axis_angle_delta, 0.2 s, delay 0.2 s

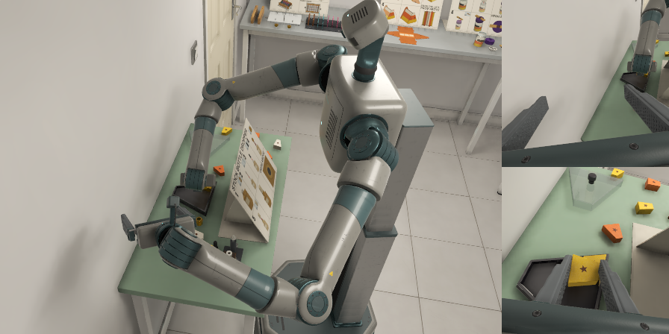R 545 -190 79, -7 -71 -70, -100 9 1, 46. L 669 325 459, 34 -81 -48, -94 -32 -11, 128. Base. Camera 522 1122 1350, -10 -73 -67, -99 9 5

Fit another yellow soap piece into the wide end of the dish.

right position: -0.9 1.3 -0.9; rotation: -0.23 0.02 -0.97 9.3; gripper: 4.0
left position: 0.0 -0.1 0.0
base: 0.0 0.0 0.0
